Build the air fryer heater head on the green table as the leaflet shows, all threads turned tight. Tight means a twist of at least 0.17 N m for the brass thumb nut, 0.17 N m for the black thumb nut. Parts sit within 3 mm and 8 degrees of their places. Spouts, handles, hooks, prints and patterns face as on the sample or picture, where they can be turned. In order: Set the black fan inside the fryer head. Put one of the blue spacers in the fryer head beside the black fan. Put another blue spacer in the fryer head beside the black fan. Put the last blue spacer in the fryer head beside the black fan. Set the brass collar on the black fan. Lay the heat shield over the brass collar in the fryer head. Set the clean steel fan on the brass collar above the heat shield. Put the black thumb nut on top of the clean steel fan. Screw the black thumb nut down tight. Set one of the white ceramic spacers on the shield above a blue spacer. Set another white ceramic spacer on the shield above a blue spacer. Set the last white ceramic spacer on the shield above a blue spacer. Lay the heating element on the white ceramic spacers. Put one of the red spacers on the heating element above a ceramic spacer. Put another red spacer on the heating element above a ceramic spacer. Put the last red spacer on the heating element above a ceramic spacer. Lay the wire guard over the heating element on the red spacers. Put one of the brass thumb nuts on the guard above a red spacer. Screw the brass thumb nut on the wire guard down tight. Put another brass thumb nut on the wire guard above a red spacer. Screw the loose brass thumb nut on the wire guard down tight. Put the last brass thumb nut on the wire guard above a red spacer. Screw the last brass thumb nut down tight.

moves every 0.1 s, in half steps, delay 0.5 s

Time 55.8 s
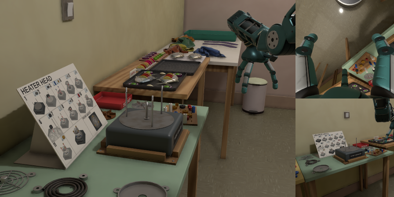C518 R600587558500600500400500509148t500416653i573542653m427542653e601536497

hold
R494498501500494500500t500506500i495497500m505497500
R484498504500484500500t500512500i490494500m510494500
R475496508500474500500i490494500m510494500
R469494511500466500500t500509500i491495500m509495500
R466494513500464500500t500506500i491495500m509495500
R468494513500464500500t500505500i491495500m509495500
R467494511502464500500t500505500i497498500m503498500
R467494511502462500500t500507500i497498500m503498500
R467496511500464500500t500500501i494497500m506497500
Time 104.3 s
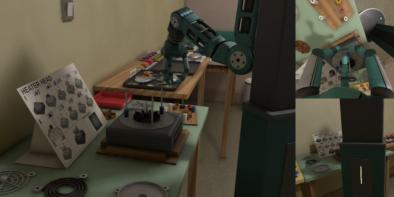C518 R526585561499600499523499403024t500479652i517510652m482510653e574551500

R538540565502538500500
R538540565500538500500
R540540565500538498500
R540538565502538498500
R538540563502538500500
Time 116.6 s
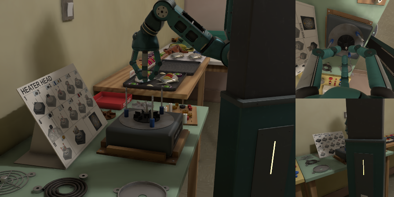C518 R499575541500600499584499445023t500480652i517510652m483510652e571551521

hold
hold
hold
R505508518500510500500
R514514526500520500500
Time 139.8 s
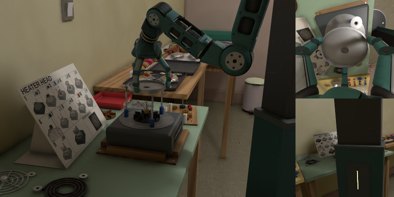C518 R500579528500600500555500417123t500429653i561535653m441534653e566550492

R500500500i484489502
Ri484489502
R500502500i484489502
R500520500i484489502
R500542500i484489502
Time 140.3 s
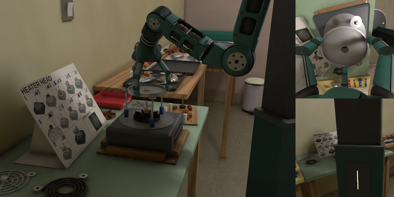C518 R501582528500600500555500416123t500429653i561535653m442534653e567550491

R500560500i484489502
R502572500i484488502
R500562502i484488502
R500544502i484488502
R500524500i484488502
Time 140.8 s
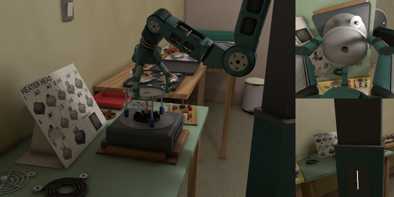C518 R500585528500600500555500416123t500429653i562536653m442534653e568550491

Ri484488502
Ri484487502
Ri484488501m514491501
Ri484487501
Ri484487501
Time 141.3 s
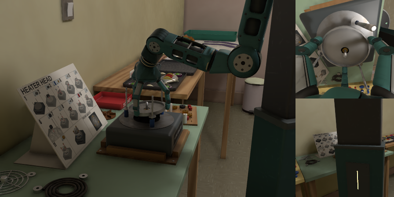C518 R500599528500600500555500416123t500429653i562536653m442534653e571551490

Ri485487502
Ri485487502m514491501
Rt500509501i488490502m511493501
Rt500503501i495496501m504497501
R500500500t500499500i501500500m499500500
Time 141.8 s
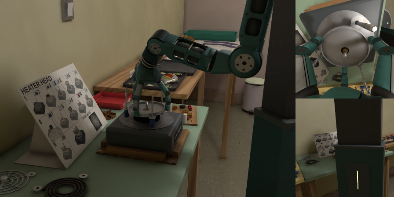C518 R500600528499600500555501416123t500429653i562536653m442534653e572551490

R500498500t500499500m499501500
R500494500t500498500i501501500m498501500
R500482502t500498500i502501500m498501500
R500468500t500495500i504503500m495503500
R500446500m495503500
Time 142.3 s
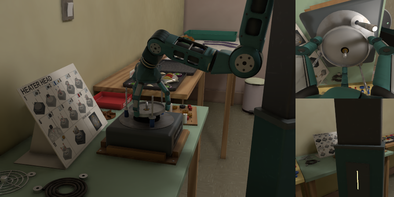C518 R500600528499600500555501416124t500428653i562536653m441534653e572551490

R500426500t500498500i501501500m495503500
R498420500
R500426500
R500442500
R500458502
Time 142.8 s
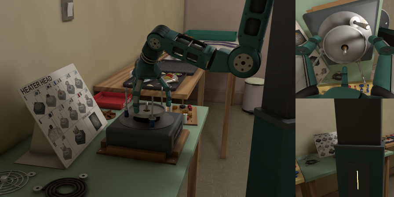C518 R501595528500600500555500417133t500424653i566538653m437536653e571551490

R500478500
R500492500
hold
hold
B503500499
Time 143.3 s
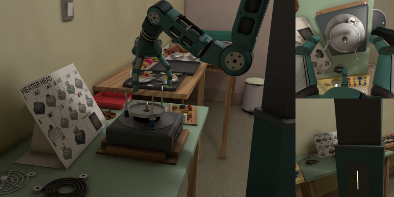C518 R501577528500600500555500417137t500423653i566538653m433539653e566550492

B512500497
B525500494
B539500489
B550499486
B558499483
B562499484
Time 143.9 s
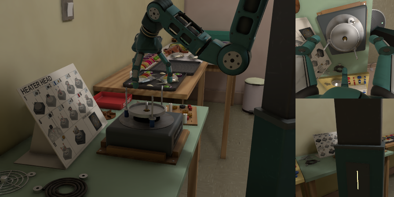C518 R501575528500600500555500417137t500423653i566538653m433539653e564549493

B563499485
B559499485
B552499487
B543499489
B531500493
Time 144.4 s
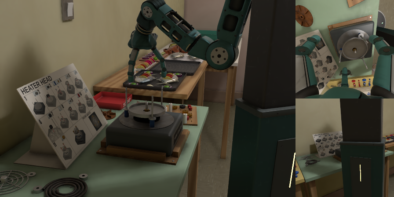C518 R496575547500600500552500415137t500423653i566538653m433539653e558549513

B517500497
hold
hold
hold
hold
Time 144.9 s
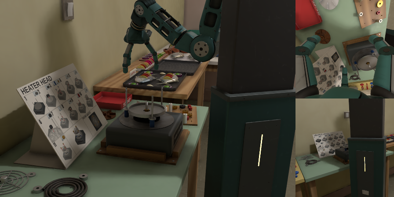C518 R490575584500600500547500412137t500423653i566538653m433539653e550549543

hold
hold
hold
hold
hold
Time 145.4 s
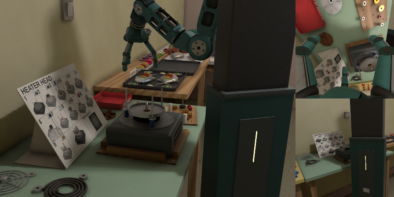C518 R490575587500600500547500412137t500423653i566538653m433539653e549549547

R502514514500504500500t500506500i496498500m504498500
R505530534500506500500t500512500i491495500m509495500
R508548553500510500500i491495500m510494500
R510560565500512500500t500508500i491495500m509495500
R510568571500514502500t500504500i491495500m509495500
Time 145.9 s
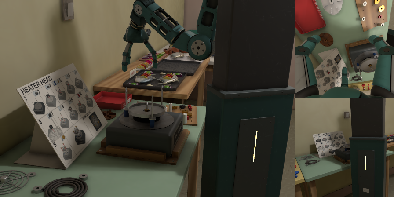C518 R490575588500600500547500412137t500423653i566538653m433539653e549549547

R511570575502516502500t500504500i491495500m510494500
R511572577502516500500t500505500i491495500m510494500
R512572579502516500500t500507500i490494500m510494500
R512572579502516502500t500508500i490494500m510494500
R511570577502516502500t500508500i490494500m510494500
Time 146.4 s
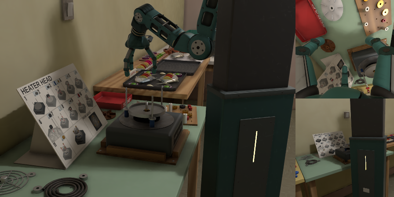C518 R491584598501600499541499409115t500435653i557533653m443533653e550549549

R510566569502516500500t500508500i490494500m510494500
R508562557502514500500t500508500i489494500m511494500
R506552540502510502500t500511500i489494500m511494500
R503538520502506502500t500512500i489494500m511494500
R501518508t500513500i489494500m510494500
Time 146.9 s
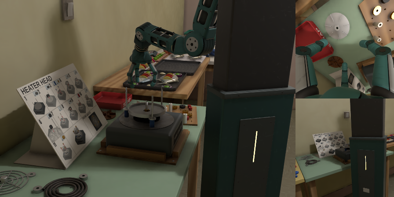C518 R494603618500600499527499404088t500443653i543525653m457525653e547548556

R500506502t500513499i495497499m505497499
R500500500t500513499i495497499m504497499
Rt500502499i496498499m504498499
Rt500503498i491495497m508495497
Rt500504500i499500500m501500500
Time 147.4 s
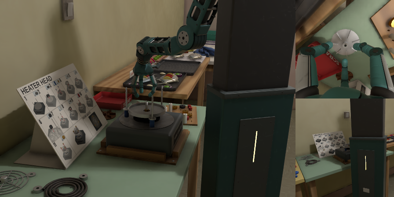C518 R496618631500600500517500401055t500458653i528516653m472516653e541544565

Rt500503501
Rt500502502
Rt500499500i500500501m500500501
Rt500505498i494497498m506497498
Rt500501499i501500500m499500500
